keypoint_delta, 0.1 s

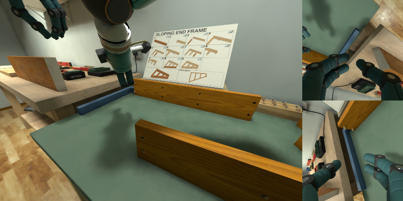R -102 67 356, -20 60 77, 41 77 -49, 42, tips 0 -30 146, 12 29 147, -12 29 146. L -271 -54 324, -1 94 33, -100 -1 0, 12, tips 0 15 146, 12 -14 146, -12 -14 147. Base. Head 0 25. Camera 233, 0 42 91, 100 0 0

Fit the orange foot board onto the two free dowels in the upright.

R540482497532498510516506495t500500500i500500500m500500500 L500500500495499500504500500t500500500i500500500m500500500 B500500500
